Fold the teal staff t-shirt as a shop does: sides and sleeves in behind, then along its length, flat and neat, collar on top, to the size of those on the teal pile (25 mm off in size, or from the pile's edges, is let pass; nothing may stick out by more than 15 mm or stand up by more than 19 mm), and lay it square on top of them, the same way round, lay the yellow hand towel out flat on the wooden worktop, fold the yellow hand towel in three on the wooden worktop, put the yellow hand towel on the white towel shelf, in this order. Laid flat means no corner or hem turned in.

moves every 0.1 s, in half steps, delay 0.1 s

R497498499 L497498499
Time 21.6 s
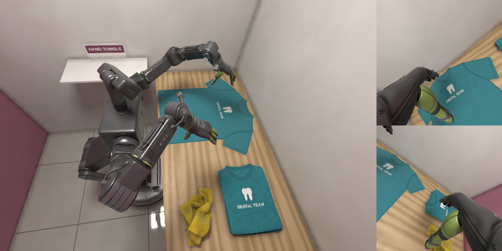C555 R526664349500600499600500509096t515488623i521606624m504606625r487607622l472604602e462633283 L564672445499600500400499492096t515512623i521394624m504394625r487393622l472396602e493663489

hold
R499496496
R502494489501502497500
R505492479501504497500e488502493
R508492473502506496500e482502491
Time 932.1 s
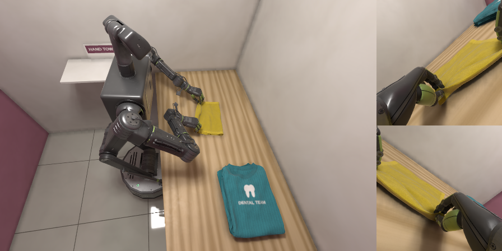C555 R533748417537593501593463495000t515547621i524559626m504559626r487552622l472553609e516696347 L540748475536593488410538521000t516457623i522442626m505443626r487450621l473449610e443689530

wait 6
Rt505527483i496478490m501488494r500502500l500502500 Lt505468481i497523489m499511494r500498501l499498500
Rt502507495i497493496m501499497r500510501l498510501 Lt502489494i498508496m499499498r500490501l499491501
Rt501481503i498510499m500511499r500518501l498519501 Lt500515501i498490499m499486500r499478501l498480501
Rt501471504i499516500m500515500r500521500l500517500 Lt499525502i499484499m500482500r500475501l501477500
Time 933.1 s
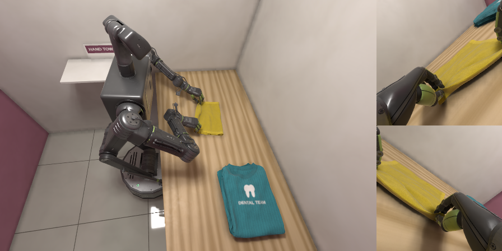C555 R533747417537593501593463495000t514547620i522560625m504561625r487557622l471559610e516696347 L540748475536593488410538521001t515457622i522441626m504441625r487445622l472444610e443689530

Rt501468504i499517500m500515500r501514499l501513499 L499500498t500528502i499482499m500483500r501483499l501483499
Rt500481501i500511500m500508500r501508499l501509499 Lt500524501m500491500r501493499
Rt500494500i500503500m500502500l501506499 Lt500508500i500496500m500498500l501497499
Rt500501500i500499500r500502500l501503500 Lt500499500i500501500
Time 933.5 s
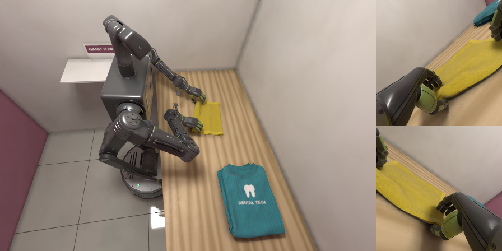C555 R533747417537593501593463495045t515516624i521577625m504576625r488575622l471576609e516696347 L540749475536593488410537521048t515486624i521423625m504423625r488424622l472423610e443689530

hold
Lt500496500l500499500
L499496498501500502500
L497496499
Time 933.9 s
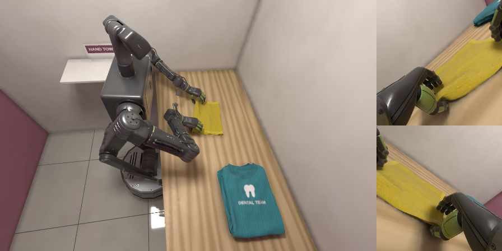C555 R533747417537593501593463495043t515518624i521575625m504575625r488576622l472578609e516696347 L540749475535593488409537521043t515482624i521424625m504424625r487424622l473422609e444689530

R496496498499500503500 L494494499502500503500
R494492499502500506500 L493494497502500506500
R492492498501500509500 L493492497503500508500
R492492498500500510500e507492500 L492490498502500511500
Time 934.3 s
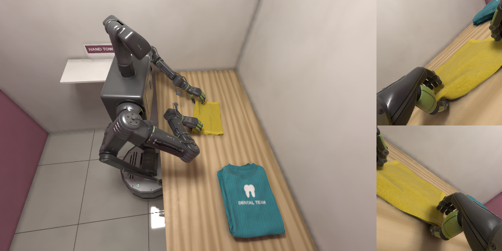C555 R532747417534594502594466495043t515518624i521575625m504575625r488576622l472578609e516696346 L539748475532594489408534521042t515482624i521424625m504424625r487424622l473422609e446686532

R492490498500498510500 L492490498503500512500
R493490500501498512500 L493490500503498512500
R492492498501498512500 L492490498502498511500
R492490498501498512500 L493490497502498511500
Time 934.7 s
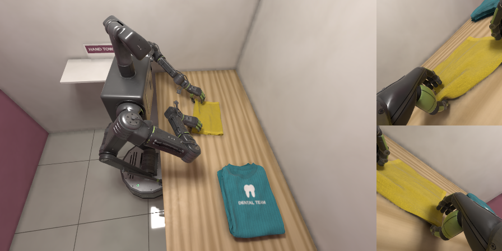C555 R530745417525597502597475496043t515518624i521575625m504575625r488576622l472578609e517694345 L537746475523597491405524521042t515482624i521424625m504424625r487424622l473422609e449682534

R494488499501498512500 L496490498502498511500
R499488498501498509500 L497488499502498511500
R499488498501496509500 L497486499502498511500
R499486498500496510500 L499484498502496511500
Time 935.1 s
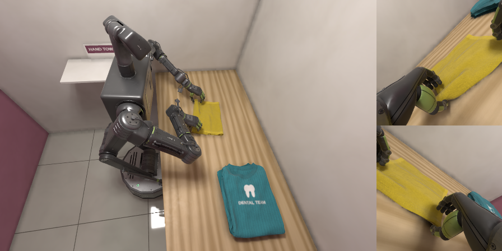C555 R530743417518598503598482497043t515518624i521575625m504575625r488576622l472578609e518693343 L537745475516598493403517520042t515482624i521424625m504424625r487424622l473422609e452680535

R499484498500498510500 L499484498502496511500
R499482498501498509500 L498482497501496509500
R499482498501496509500 L499482498503498508500
R499484498500496507500 L499484498503498508500
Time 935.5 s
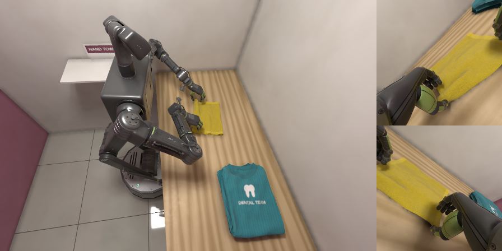C555 R530740417511599504599489500043t515518624i521575625m504575625r488576622l472578609e519691341 L536742475509599495402510517042t515482624i521424625m504424625r487424622l473422609e455679535

R501488497499498506500 L499486498502498506500
R501490497501500504500 L499490498501498504500
R499492498499500503500 L499492498
Re504492502
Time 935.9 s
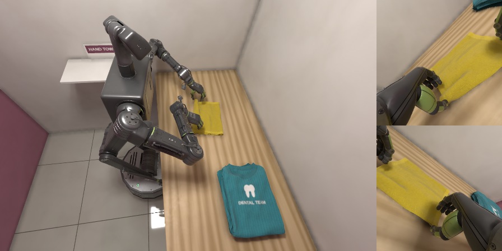C555 R530738417506600504600494501043t515518624i521575625m504575625r488576622l472578609e520690340 L536739475505600496401505516042t515482624i521424625m504424625r487424622l473422609e456679535

hold
hold
hold
hold
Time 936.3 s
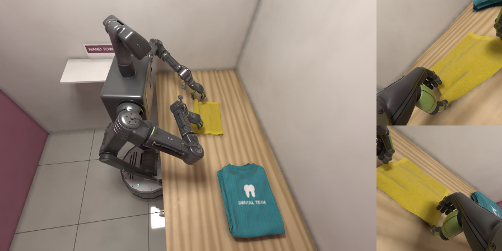C555 R530738417506600503600494501043t515518624i521575625m504575625r488576622l472578609e520689341 L536739475505600496401505516042t515482624i521424625m504424625r487424622l473422609e456678535

hold
L498498497
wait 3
R502500496t500498500i500502500m500502500r500502500l500502500 L499498496
R505502497 L497500492500498500500
R509506496502498499500 L496504491499496498500
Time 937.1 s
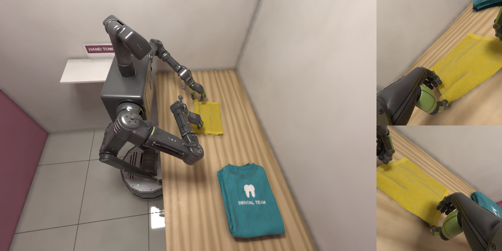C555 R530738417506600503600494501045t515517624i521577625m504577626r488577622l472579609e520689340 L536740474504600496401505515042t515482624i521424625m504424625r487424622l473422609e456679534

R511508495 L495506489501494497500
R511510495501498497500 L495508489501494497500
R511512495501498497500 L495512489499494496500
R508516497501498497500 L495514493499494496500
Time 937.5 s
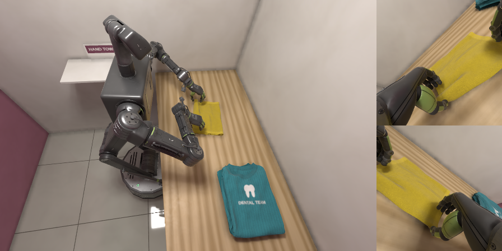C555 R534741416508600504600492503046t515516624i521577625m504577626r488578622l472579609e520689338 L535743472507600496401508511042t515482624i521424625m504424625r487424622l473422609e456683533

R503516498 L497516495
R502518499 L498518497
R501518497501500497500 L498518497500498500500
R499518498 L498516497
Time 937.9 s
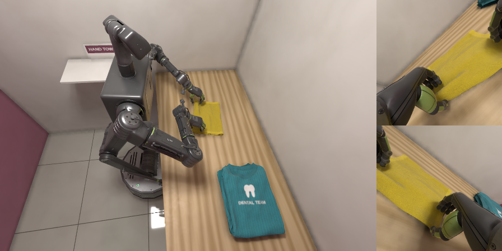C555 R534745416509600504600491504046t515516624i521577625m504577626r488578622l472579609e518691338 L535746472508600496401508509042t515482624i521424625m504424625r487424622l473422609e455687531

R497514499e501502504 L498514497
R497510499 L499510498501500497500
R499508498 L499508498
hold
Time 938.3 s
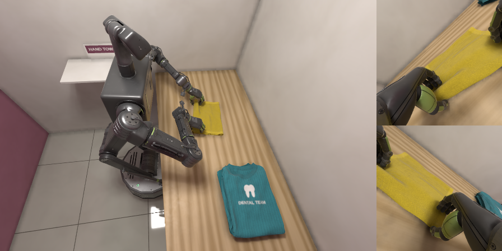C555 R534748416509600504600491504046t515516624i521577625m504577626r488578622l472579609e518691339 L535749472509599496401509509042t515482624i521424625m504424625r487424622l473422609e454688530

hold
hold
R499500498 L499498498
R499502498 L499502498
R499504498 L499504498
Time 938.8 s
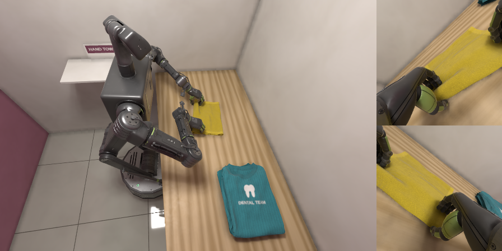C555 R534749416509600504600491504046t515516624i521577625m504577626r488578622l472579609e518692338 L535750472509599496401509509042t515482624i521424625m504424625r487424622l473422609e454689530

R499504498 L497504499
R496504498 L497504499
R496504498 L499504498
R499504498 L499504498
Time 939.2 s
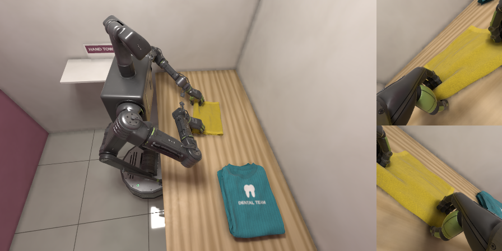C555 R534750416509599504600491504047t515516624i521577625m504578625r488578622l472579609e518692339 L535751472509599496401509509042t515482624i521424625m504424625r487424622l473422609e454690530

R499504498 L499504498
L499504498
R499504498 L499504498
Rm501499500 Li500500501
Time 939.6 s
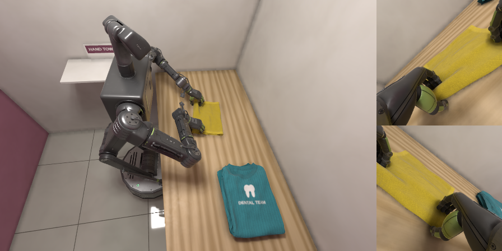C555 R534750416509599504599490504047t515516624i521577625m504578625r488578622l472579609e518692339 L535752472509599496401510509042t515482624i521425625m504425625r487424622l473422609e454690530

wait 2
Rt500501500 L499506498m500500501
hold
Rm500499500
R499504498i500500501
Lt499500501
hold
Rt500506500i500497500m500498500r500494500l500494500 Lt500496500i500504500m500502500r500507500l500508500
Rt501515498i500492498m500496499 L497506499t501488498i500508499m500504499r500508500
R499506498t502523495i500487497m500493499r500494500 L497504499t501481496i500512498m500506499l500507500
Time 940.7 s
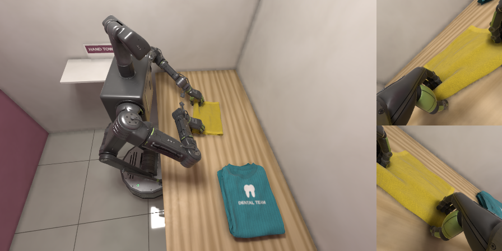C555 R534750416510599504599490503040t515521624i521575626m504576625r488574622l472575609e518693339 L535751472509599496401510509038t515479624i521427626m504426625r487429622l473428609e454690530

Rt501517496i500489498r500496500l500496500 Lt501487497i500508498r500505500l500504500
Rt500510498i500492499m500494500r500495500l500496500 Li500506499m500504500r500504500l500504500
Rt499500501i500496500r500495500l500495500 L496504498t500501501m500503500r500504500l500504500
Rt499496502i500498500r500495500l500496500 Lt500504501i500501500
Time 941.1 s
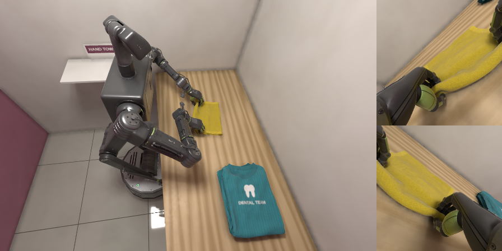C555 R535750416510599504599490503017t516537621i521566624m504570624r488568622l472570609e518693339 L536752472510599496401510509019t516467622i521435624m504431624r487434622l472433609e454690529

Rt499495502r500496500l500496500 Lt499505502r500503500l500502500
Rt499495502m500498501r500496500l500497500 L494506499r500503500l500502500
R495506496t499496501i500500501 Lt500503501i500500501
Rt500497501m500499501r500499500 Lm500500501r500501499
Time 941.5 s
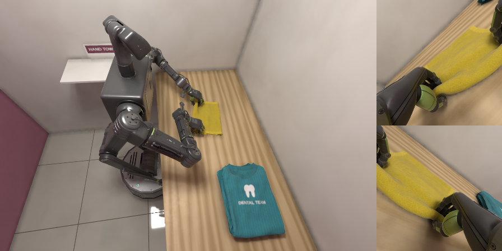C555 R535750416510599504599490504022t515530624i521566625m504569625r488564622l472566609e518693339 L536752472510599496401510509023t515472624i521434625m504432624r487436622l472435609e453690529

Rt500496501i500502501m500500501r500502500l500502500 Lt500503501i500498501m500499501r500498499l500497500
Rt500494501i500504501m500501501r500505500l500506500 Lt500503501i500497500r500495500l500494500
R496506498t500494500i500504500r500506500l500507500 Lt500503501i500496500m500498501r500494500l500493500
Rt500496500i500504500m500501500r500506500 L497506499t500503500r500495500
Ri500504500 Lt500504501i500497501r500496500
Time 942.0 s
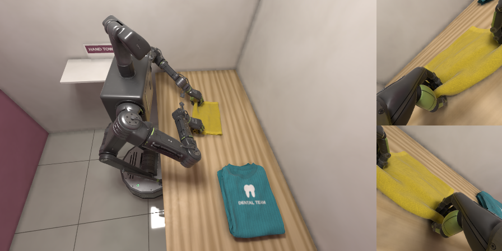C555 R534750416510599504599490504030t515525624i521568625m504570625r488569622l472572610e517693339 L535752472510599496401510509026t515473624i521433625m504431625r487432622l472430609e453690529

R498504497t500505500i500499500m500499500r500494500l500493500 Lt500501500i500500501m500501500r500501500l500501500
Rt501514497i500493499m500497499 L497504499t500499500i500499500m500500501r500505500l500505500
R498506497t502523494i499488498m500494499 Lt500493498i500503499m500501500r500507500l500506500
Rt502524491i499486496m500493498 Lt501488497i500505498m500503499
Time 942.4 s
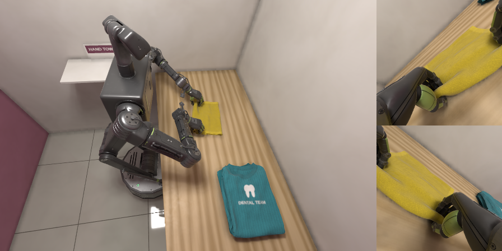C555 R534750416510599504599490504021t516532623i521566625m504569624r488566622l472567610e517693339 L535752472510599496401510509026t515473624i521432625m504432625r487433622l472431609e453690529

Rt502524489i499485495m500492498r500498500l500499500 Lt501481495i500509498m500505499
Rt502517493i500487496r500498500l500498500 Lt503475490i500514496m501507498
Rt503524488i500483494m500491498r500498500 L496506498t504470485i499518494m501509497l500501500
Rr500497500 Li499517494m500509497r500502500l500502500
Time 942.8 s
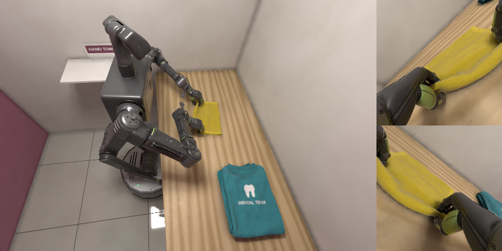C555 R534750416510599504599490504007t517542621i521562624m504565624r488564622l472564610e517693339 L536752472510599496401510509005t516457620i521438624m504436623r487437621l472435609e453690529

Rt502521490i499484495m500491498r500496500l500498500 Lt503478489i499515495m500507498r500502500
Rt501517493i499486496m501493499l500498500 Lt503482491i500514496m500506499r500503500l500503500
Rt501513495i499488497r500496499l500497500 Lt502486494i500512497
Rt500508497i500490497m501495499r500496499 Lt501492497i500509498m500504500r500503500l500503500
Rt499504499i500493498m500496499l500498500 L496506501t500496499i500506499m500502500
Rt499502500i500495499m500497500 Lt500499500i500505499m500502500
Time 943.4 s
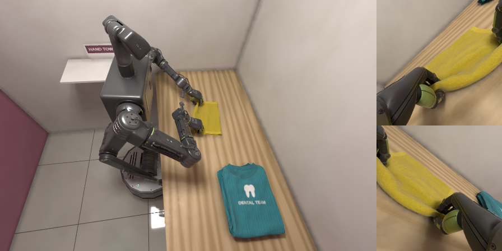C555 R534750416510599504599490504008t517540622i521562625m504564624r488559622l472560610e517693339 L536752472510599496401510509006t516459622i520438625m504438624r487440622l472439609e453690529

Rt499500500i500496499m500498500 Lt500501501i500503500m500501501r500502500
Rt499498501i500497500 Lt500502501i500502500m500500501
Rt498498501i500498500m500499500 Lt500503501i500501500l500501500
Rt498497501 Lr500502499
Rl500499500 Lt500502501
Rr500498500 Lt500502501
Rt499499501i500499500 Li500500501
Lt500501500m500499501
Lr500502500
Rl500499500 Ll501501500
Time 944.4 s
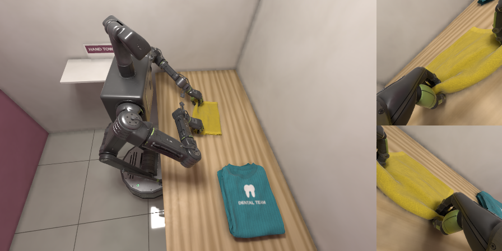C555 R534750416510599504599490503013t515534625i521561625m504563624r488558622l472559610e517693339 L536752472510599496401511509012t515466624i520439626m504439624r487441622l472441609e453690529

Rm500499501r500498500
Rt500504498i500497499m500498500 Lt500496499i500502499m500500501
R496506498t500506498 L496506501t501492498i500504499m500502500
Rt500505498m500498500r500498499 Lt501489497i500505498
R495504496t500507498i500496499m500498500
Rt501516494i499491497m500495499 L494504499t502483494i500510497m500504499r500502500
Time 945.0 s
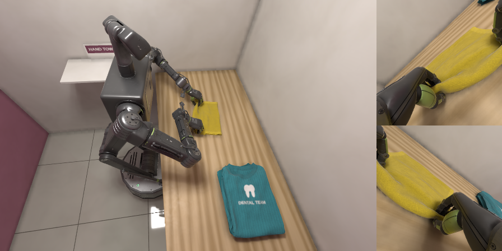C555 R535750416510599504599490504011t515535624i521560625m504562625r487557622l472558609e518693339 L536752472510599496401510509007t515462623i520439625m504440624r487442622l473441609e453690529

Rt503529487i499484494m500491497 Lt504472486i500516494m500507497
R496504498t505539478i499478490m500488495 Lt505467482i499519492m500509496
Lt504470483l500501500
Lt505466480i499521491m501510496
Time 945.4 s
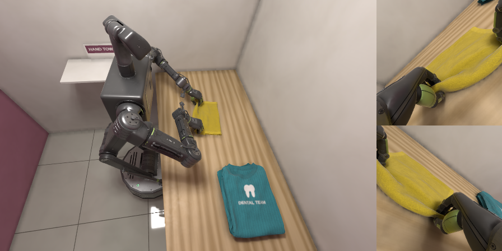C555 R534750417510599504599490504006t514539623i518559625m503561624r487556622l472558609e518693339 L536752472510599496401510509003t515459622i519440625m504441624r487443622l473442609e453690529

Ri501478491l500499500 Lt506466479i500522490r500502499
Rt507536479m502489496r500498500 Lt506465479m501511496l500501500
Rt506537478i500477490m502488496l500498500
Li495522491r501502500
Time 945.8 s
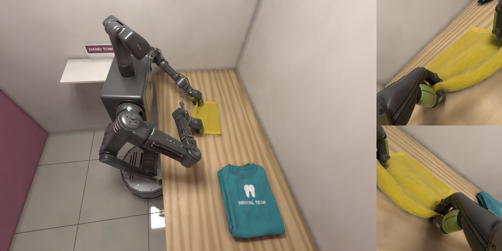C555 R534750416510599504599490504005t518539623i524559625m505560624r487556622l472557610e518693339 L536752472510599496401510509002t518459622i526441625m505441624r487444622l473443609e453690529

Rr500498500 Lm500511496l500501500
Ri497476490
L497506499t504464478i497523490m500511496r500502500
Ri498476489m500488495r500498499 Ll500501500
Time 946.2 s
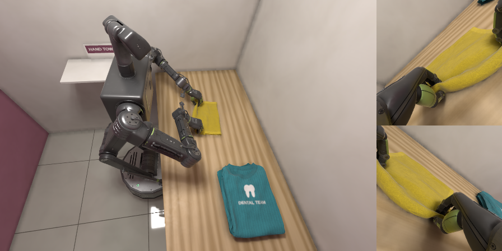C555 R534750417510599504599490504005t516539623i521559625m505559624r487555622l472556609e518693339 L536752471510599496401510509002t516459622i521441625m504442624r488445622l473444609e454690529

Rt505538477l500499500
Ri498476489
Rt505539477
hold
Rr501498500
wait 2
R498500497l501499500 L497500502
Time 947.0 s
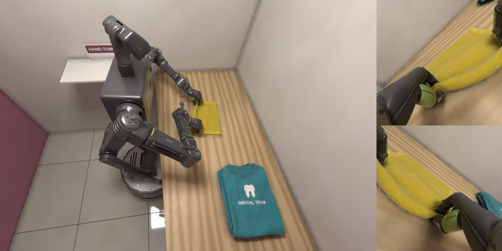C555 R534750416510599504599490504004t517539623i523558626m504559624r488554622l472555609e518693339 L536752471510599496401510509002t514458622i516441625m503443624r488445622l473444609e454690529

R499494496 L498494501499500503500
R501486497 L501486502501502502500i504524490r500501499
R503476498500502500500m501488495 L503476501m501511496
R506468498 L505468497500502500500
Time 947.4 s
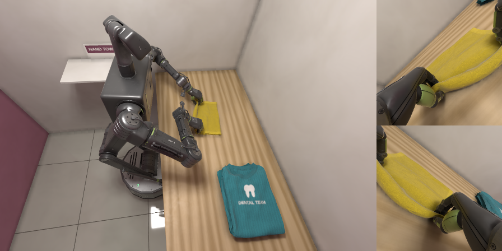C555 R535747416509599504600491503004t517540623i523558626m504559625r488554622l473554609e518692338 L536749472509600496401509510002t515459622i518441625m504443624r487446622l473445609e454688530

R508464497499500498500 L508464497t506463478r500501500
R511464498 L511464498m501511495l500501500
R513466498i496475489e512478499 L511464498
R513466498e513476498 L513464498i501525489r500502500
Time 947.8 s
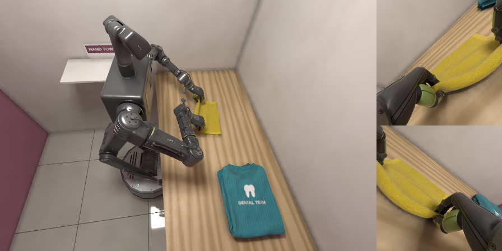C555 R538739416510599503599490503004t517539623i523558626m505559625r488554622l473554609e520688338 L539741472509600496401509511002t516458623i518440625m504443625r487446622l472445609e457686531

R513464498m500487495 L516464499m501512495
R516466499i496475488r500498499 L516466499
R518468498t504540476 L515466497t504462477l500501500
R518468498l500499500 L515468497
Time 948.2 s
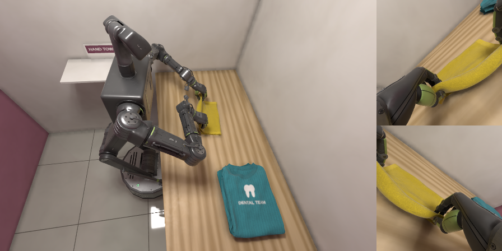C555 R541733416510599503599490503004t517539623i523558626m505558625r488553622l473554609e522684338 L542735472509600496401509511002t518458623i523441626m505442625r487447622l472446609e460685532

R518468498 L518468498
R519470496 L521470498
R521470498 L521470498m500513494
R522470497 L521470498
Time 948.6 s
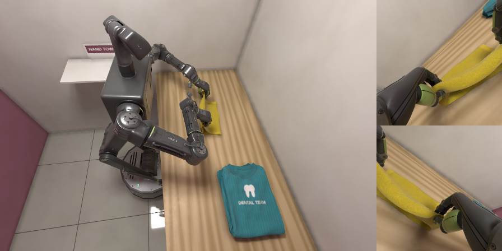C555 R546727416510599503599490503004t517539623i523558626m505558625r488553622l473553609e524680337 L547728472509600495401509511002t518458623i523441626m504442625r487447622l472446609e464685531

R523470499e509476499 L521470498
R523472499 L523470499
R523474499 L525472498
R525474498 L525474498
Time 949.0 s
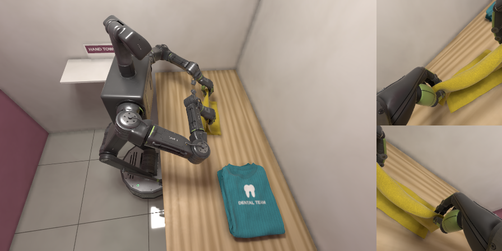C555 R551721416510599503599490503004t517539623i523558626m505558625r488553622l473553609e525676337 L552722472509600495401509511002t518458623i523441626m504443625r487448622l472446609e469685529

R527474496 L525474498
R525474498 L525474498
R525476498 L525476498
R525478498 L525476498
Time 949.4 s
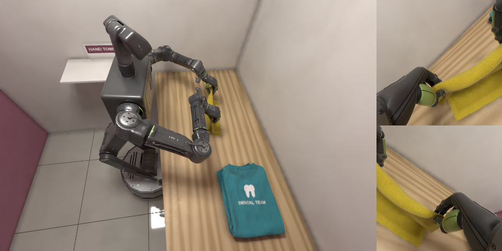C555 R557716416510599503599490503004t517539623i523558626m505558625r488553622l473553609e526673336 L558717471509600495401509511002t518458623i523441626m504443625r487448622l472446609e474686527

R527478496 L526476499
R528476498 L528478498
R529478497e506480505 L529478497
R529480497 L529478497
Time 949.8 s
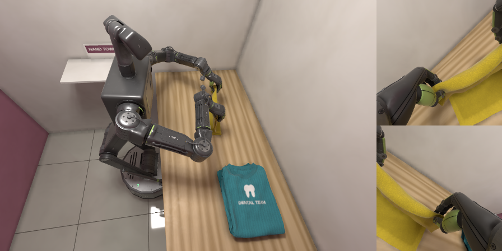C555 R564711416510599503599490503004t517539623i523558626m505558625r488553622l473553609e527669336 L565713471509600495401509511002t518458623i523441626m504443625r487448622l472446609e480686525

R529480497 L528480498
R525482498 L525482498
R521486498 L521484498
R515490497 L515488497
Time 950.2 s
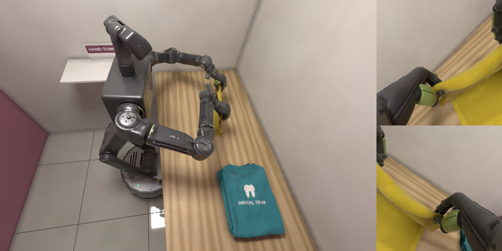C555 R570708416510599504599490503004t517539623i523558626m505558625r488553622l473553609e528667337 L571710471509600495401509511002t518458623i523441626m504443625r487448622l472446609e485686522

R511492498 L511492498
hold
R499496498
L498496497
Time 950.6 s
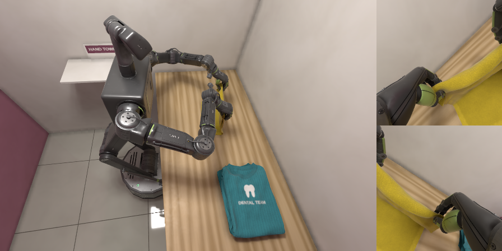C555 R572707415510599504599490503004t517539623i523558626m505558625r488553622l473553609e528667337 L573709471509600495401509511002t518458623i523441626m504443625r487448622l472446609e486686521

hold
hold
hold
hold
hold
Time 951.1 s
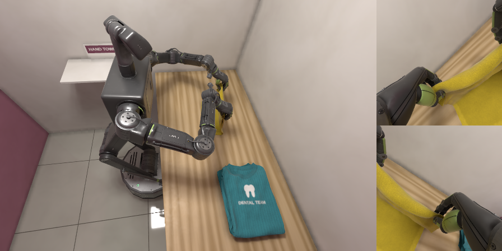C555 R572707416510599504599490503004t517539623i523558626m505558625r488553622l473553609e528667337 L573709471509600495401509511002t518458623i523441626m504443625r487448622l472446609e487686521

hold
hold
R499498498 L499496498
R503498498 L503496498
R511498498 L509498499501498497500
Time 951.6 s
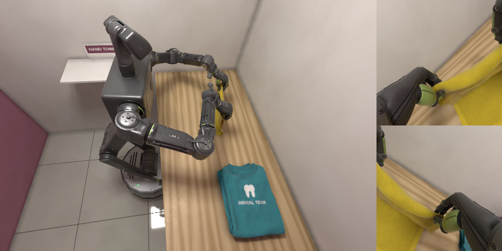C555 R572707416510599504599490503004t517539623i523558626m505558625r488553622l473553609e528667337 L573709471509600495401509511002t518458623i523441626m504443625r487448622l472446609e487686521

R518498498501500497500 L513498498
R522498497 L519500499501500497500
R525500498501500497500 L526500499i496525488
R530502499501500497500m500487494 L529500497499500496500
